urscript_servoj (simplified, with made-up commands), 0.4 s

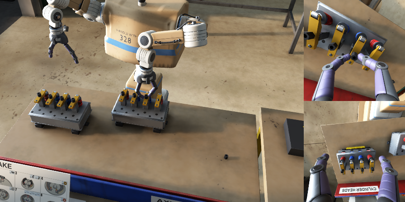R joints 143 43 -116 118 -83 37 69, 324 -307 298, 0 0 -100, 0 100 0, 126, tips 0 -74 146, 0 74 147. L joints 118 15 -106 117 -70 18 137, 323 131 182, 0 0 -100, -58 81 0, 16, tips 0 16 146, 0 -17 146. Torso joints 505. Base. Camera 1322 510 1142, -69 -24 -68, -34 94 1
right: servoj([2.5000, 0.7508, -2.0295, 2.0682, -1.4573, 0.6515, 1.2008])
right: rq_move(0)
right: set_thumb([0.000, -0.074, 0.146])
right: set_index([0.000, 0.074, 0.147])
left: servoj([2.0509, 0.2660, -1.8510, 2.0417, -1.2284, 0.3196, 2.3928])
left: rq_move(222)
left: set_thumb([0.000, 0.016, 0.146])
left: set_index([0.000, -0.017, 0.146])
set_torso([0.505])
set_base([0.000, 0.000, 0.0000])

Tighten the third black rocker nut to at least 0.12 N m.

left: servoj([2.0508, 0.2660, -1.8507, 2.0419, -1.2286, 0.3196, 2.3919])
left: rq_move(255)
left: set_thumb([0.000, -0.018, 0.126])
left: set_index([0.000, 0.029, 0.116])
set_base([0.000, 0.000, 0.0002])
